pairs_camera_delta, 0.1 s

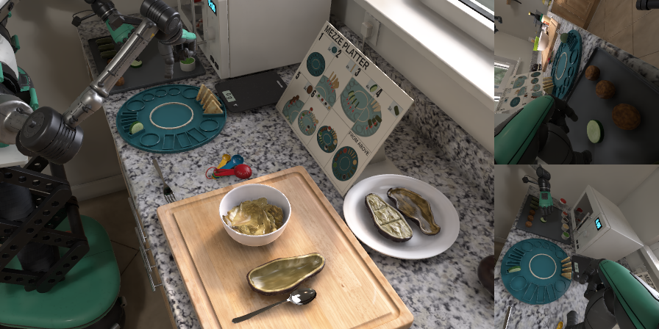R -176 -228 1264, 0 74 67, 12 -67 74, 29, tips 16 16 107, 16 78 108, 6 43 75, -10 41 66, -21 39 59. L -383 -377 1787, 43 53 73, -40 -62 68, 34, tips 15 -13 124, 15 -80 125, 6 -44 74, -10 -41 66, -21 -39 59. Base. Camera 973, 0 -74 -67

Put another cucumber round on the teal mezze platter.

R: position x=+0 y=+0 z=+0 grip=-1 thumb thumb_x=+0 thumb_y=+1 thumb_z=+0 middle middle_x=+0 middle_y=+0 middle_z=+0 ring ring_x=+0 ring_y=+0 ring_z=-1 little little_x=+0 little_y=+0 little_z=+0 | L: position x=-2 y=+11 z=+8 rotation rx=+4.5 ry=+7.1 rz=-7.8 grip=+1 thumb thumb_x=+0 thumb_y=-1 thumb_z=+0 index index_x=+0 index_y=+1 index_z=+0 middle middle_x=+0 middle_y=+0 middle_z=+0 ring ring_x=+0 ring_y=+0 ring_z=+0 little little_x=+0 little_y=+0 little_z=+0
